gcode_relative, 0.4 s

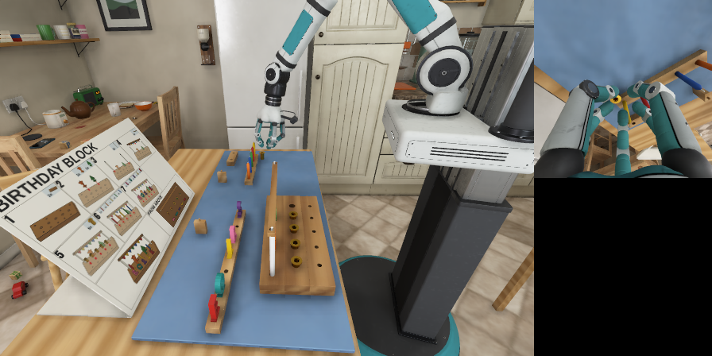R 569 -55 90, 14 11 -98, 94 28 16, 31, tips 0 -24 147, 23 -7 147, 13 19 147, -14 19 147, -22 -7 147. Base. Camera 311 825 473, 25 -83 -51, -96 -27 -2

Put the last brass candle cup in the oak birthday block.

G91 G1 X21.4 Y-16.4 Z-15.9 A0.0 B0.0 C0.0 S31.7
